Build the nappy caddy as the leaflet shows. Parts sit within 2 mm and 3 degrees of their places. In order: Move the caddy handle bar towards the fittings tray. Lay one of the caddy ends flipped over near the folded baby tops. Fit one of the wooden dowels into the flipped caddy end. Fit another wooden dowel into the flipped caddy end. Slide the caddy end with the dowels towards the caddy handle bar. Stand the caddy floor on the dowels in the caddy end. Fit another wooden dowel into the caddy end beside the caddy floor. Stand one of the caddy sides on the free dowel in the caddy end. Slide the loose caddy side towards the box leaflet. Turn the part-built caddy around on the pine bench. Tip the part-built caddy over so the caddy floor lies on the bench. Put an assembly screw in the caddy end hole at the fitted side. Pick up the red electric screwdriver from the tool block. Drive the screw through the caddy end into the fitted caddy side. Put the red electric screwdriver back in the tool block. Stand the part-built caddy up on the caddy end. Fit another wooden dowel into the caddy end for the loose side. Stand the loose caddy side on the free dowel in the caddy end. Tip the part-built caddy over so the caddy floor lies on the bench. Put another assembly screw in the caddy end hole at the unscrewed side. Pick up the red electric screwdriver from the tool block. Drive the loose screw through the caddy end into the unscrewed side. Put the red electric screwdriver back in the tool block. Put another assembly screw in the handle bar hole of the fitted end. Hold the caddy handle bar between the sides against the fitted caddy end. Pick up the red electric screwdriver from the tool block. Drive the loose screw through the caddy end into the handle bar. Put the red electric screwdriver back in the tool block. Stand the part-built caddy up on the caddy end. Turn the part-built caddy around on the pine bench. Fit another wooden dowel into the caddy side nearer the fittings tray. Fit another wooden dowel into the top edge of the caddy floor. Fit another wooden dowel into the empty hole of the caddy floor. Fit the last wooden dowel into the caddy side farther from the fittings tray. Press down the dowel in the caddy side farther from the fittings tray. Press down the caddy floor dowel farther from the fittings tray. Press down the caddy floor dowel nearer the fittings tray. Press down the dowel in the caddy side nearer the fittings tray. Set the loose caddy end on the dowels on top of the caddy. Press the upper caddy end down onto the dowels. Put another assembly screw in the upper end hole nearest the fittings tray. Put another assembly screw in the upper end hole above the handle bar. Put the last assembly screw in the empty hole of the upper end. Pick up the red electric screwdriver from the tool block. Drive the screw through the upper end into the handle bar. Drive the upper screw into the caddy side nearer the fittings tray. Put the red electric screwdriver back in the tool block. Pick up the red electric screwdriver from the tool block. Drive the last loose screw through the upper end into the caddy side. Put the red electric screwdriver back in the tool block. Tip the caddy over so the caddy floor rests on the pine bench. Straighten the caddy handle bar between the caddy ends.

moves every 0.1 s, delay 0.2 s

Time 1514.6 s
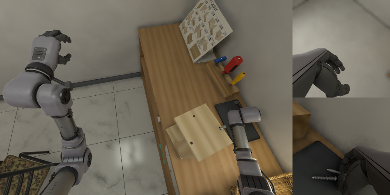C566 R646698299500600500596500527000t515537607i521554609m505544573r489540565l473538558e594641215 L424590338498567574490574433037t515479624i523428625m505427625r487428622l466426610e426643243 E500566

R500500500m500500497r500500497
Rt500503499m500500497l500500498
Ri500497499m500500497r500500497l500500498
Rm500500497l500501498
R500497500
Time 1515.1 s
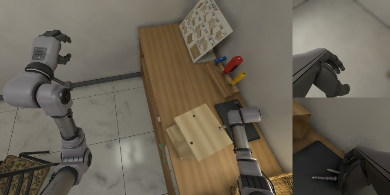C566 R646698299500600500596500527000t515537607i521553609m505544568r489540561l473538555e594641215 L424590338498567574490574433037t515479624i523428625m505427625r487428622l466426610e426643243 E500566

R499493500t501504499i500497498m500500497r500501498l500501499
R500490500
R500489500i500496498m500501498l500501499
R500482500r500501499
R500477500l500501499
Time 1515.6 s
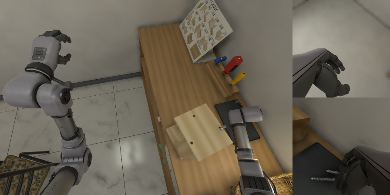C566 R646695299500600500596500527000t515538608i521553609m505544564r488541558l473539553e595640214 L424590338498567574490574433037t515479624i523428625m505427625r487428622l466426610e426643243 E500566

R501483500t501503499i500497498
R500493500t501502500i500498499m500500502r500500501l500500501
Rm500499503r500500502
Rl500499502
R500498502500498500500r500499502
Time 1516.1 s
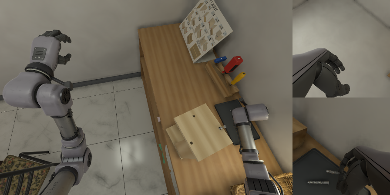C566 R646688299500600500596500527000t515538608i521553610m505544566r488542558l472540553e598639213 L424590338498567574490574433037t515479624i523428625m505427625r487428622l466426610e426643243 E500566

R496489508501491499500
R490479514501483498500
R483469519502476497500
R478463522503471496500
R475459522503469494500
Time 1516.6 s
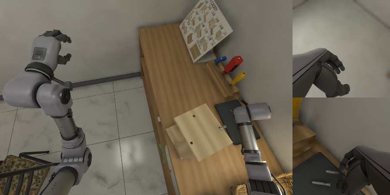C566 R642681304503600502588497546000t516538608i521553610m505544567r488541560l473539554e600638211 L424590338498567574490574433037t515479624i523428625m505427625r487428622l466426610e426643243 E500566

R473457521504469493500
R470458519504470492500t501503498i500496498m500500501
R467456517504469491500r500501499
R465455515505469490500t501504498m500500499l500500499
R464454514506470489500r500501498
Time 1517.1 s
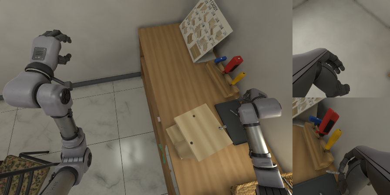C566 R629659315513598511551484585000t516538608i521553610m505544568r488541560l473539554e605634208 L424590338498567574490574433037t515479624i523428625m505427625r487428622l466426610e426643243 E500566

R463455511507471489500m500501498l500501498
R461453509507471489500m500501498
R460452507508472488500r500500499
R459450506509473487500
R458448505510474487500
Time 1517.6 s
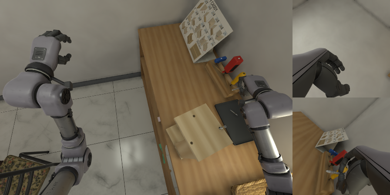C566 R610635321523592532497468595000t516538608i521553610m505545565r488542558l472540552e610630208 L424590338498567574490574433037t515479624i523428625m505427625r487428622l466426610e426643243 E500566

R460447503510475488500
R463444503511477489500
R468443504512481490500
R474441507512486493500
R479438509512489496500
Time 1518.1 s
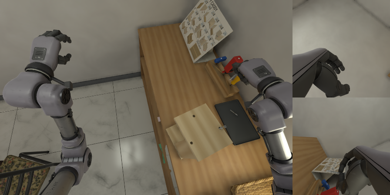C566 R590607324524578557453458577000t516538608i521553610m505545565r488542557l472540552e613625216 L424590338498567574490574433037t515479624i523428625m505427625r487428622l466426610e426643243 E500566

R489437514511494501500
R496436517511498506500
R502437520509502511500t500503499i500497498m500499501r500500501l500500501
R505436522509504515500m500499502r500500502l500499501
R506437523508506518500l500499502
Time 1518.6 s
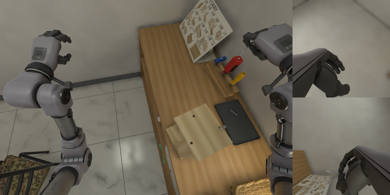C566 R585574332516566573448443563000t515538608i521553610m505545565r488542558l472540552e609620237 L424590338498567574490574433037t515479624i523428625m505427625r487428622l466426610e427643243 E500566

R505439522508506520500m500500502r500499502
R502437522509506522500
R499437521510505521500
R494438518511505520500
R489437514513505519500t501504499i500496498m500500499r500501499l500500499
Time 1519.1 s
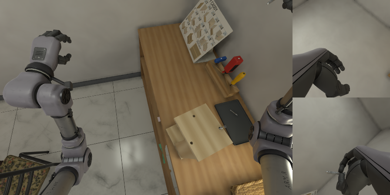C566 R586542344501557582478420556000t515538608i521552610m505544567r488541560l473539554e595609262 L424590338498567574490574433037t515479624i523428625m505427625r487428622l466426610e427643243 E500566

R485438509516506516500t501504498m500500498r500501498
R482439503519506512500
R480441494522508507500t501504498r500500498l500501499
R480442485524511503500m500500499
R482449474526514499500
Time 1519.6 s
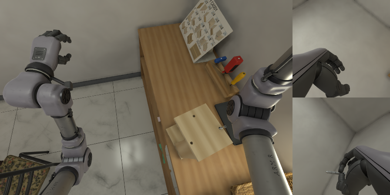C566 R579509348498531595503405531000t515538608i521552610m505544566r488542558l473539553e571596280 L424590338498567574490574433037t515479624i523428625m505427625r487428622l466426610e427643243 E500566

R485455465527515496500
R489466460525517494500
R493476461521516494500
R496486467516514495500
R499492475511511496500
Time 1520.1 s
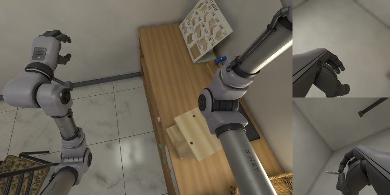C566 R572486331523488597499401488000t515538608i521552610m505544565r488542557l472540553e549595283 L424590338498567574490574433037t515479624i523428625m505427625r487428622l466426610e427643243 E500566

R500497487506506498500
hold
hold
hold
hold
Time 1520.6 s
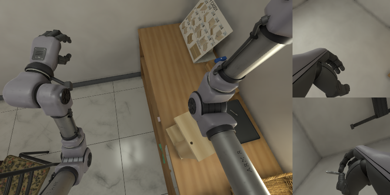C566 R572483324532477592494403478000t515538608i521552610m505544565r488542557l472540553e544596282 L424590338498567574490574433037t515479624i523428625m505427625r487428622l466426610e426643243 E500566

R500500500 B499501500
B496505505
B489514513
B481526523
B473536532
B466543539
B461549545
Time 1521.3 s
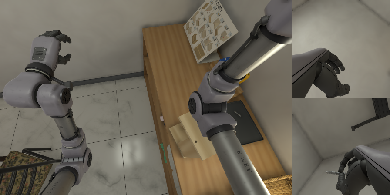C566 R572483324532477592494403478000t515538608i521552610m505544565r488542557l472540553e541597281 L424590338498567574490574433037t515479624i523428625m505427625r487428622l466426610e424643240 E500566

B459552547
B459552548
B460552547
B463548544
B467542538
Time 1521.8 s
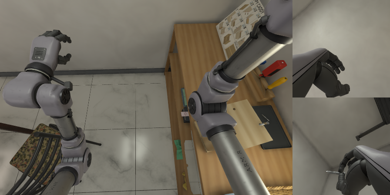C566 R572483324532478592494403478000t515538608i521552610m505544565r488542557l472540553e540596281 L424590338498567574490574433037t515479624i523428625m505427625r487428622l466426610e423643240 E500566

B474533530
R502499500 B482524522
B491513512
hold
hold
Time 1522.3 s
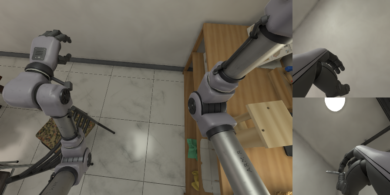C566 R572484324532478592494403478000t515538608i521552610m505544565r488542557l472540553e544596282 L424590338498567574489574433037t515479624i523428625m505427625r487428622l466426610e426643242 E500566

hold
hold
hold
hold
hold
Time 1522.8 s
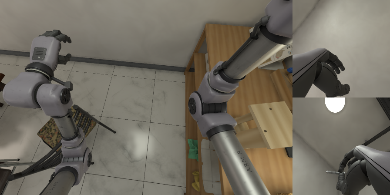C566 R572483324532477592494403478000t515538608i521552610m505544565r488542557l472540553e544597282 L424590338498567574490574433037t515479624i523428625m505427625r487428622l466426610e426643243 E500566

R506514496495505499500
R513529492489511498500
R519543488484517497500
R522548486482519497500
R523552486480520497500
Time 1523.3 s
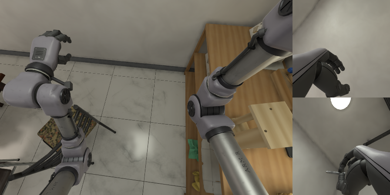C566 R577494321544488589489401492000t515538608i521552610m505544565r488542557l472540553e544602280 L424590338498567574490574433037t515479624i523428625m505427625r487428622l466426610e426643243 E500566

R523552487480520498500
R524554487479521498500
R524553487479521497500
R524553487480520497500
R525554487480520497500
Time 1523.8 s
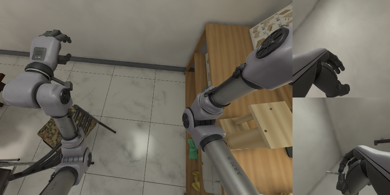C566 R590522313573514567489406531000t515538608i521552610m505544565r488542557l472540553e542615272 L424590338498567574490574433037t515479624i523428625m505427625r487428622l466426610e426643243 E500566

R525555488479521497500
R525554488479521497500
R524554488480520498500
R525556488480521498500
R526556489480521497500
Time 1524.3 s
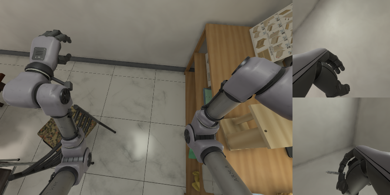C566 R604550304591527530502423564000t515538608i521552610m505544565r488542557l472540553e549632259 L424590338498567574490574433037t515479624i523428625m505427625r487428622l466426610e426643243 E500566

R526555489480521497500
R526555489480520497500
R526555489480520497500
R525553489481519498500
R522545490484517498500
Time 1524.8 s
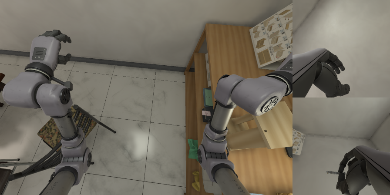C566 R617579297596525486525449582000t515538608i521552610m505544565r488542557l472540553e565644239 L424590338498567574490574433037t515479624i523428625m505427625r487428622l466426610e426643243 E500566

R516535493488513499500t502504498i499495497r500501500l500500499
R512526495491509499500
R506513497495505500500
Rt502503499i500497498l500500501
R500500500m500500501r500499501
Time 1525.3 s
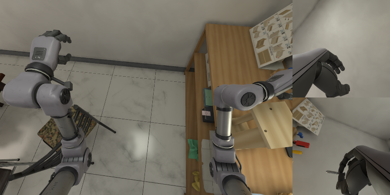C566 R625595292591517462542465584000t515538608i521552610m505544565r488543557l472540552e573646230 L424590338498567574490574433037t515479624i523428625m505427625r487428622l466426610e426643243 E500566

Rl500499502
Rm500500502r500499502
hold
R500500501
R500500502
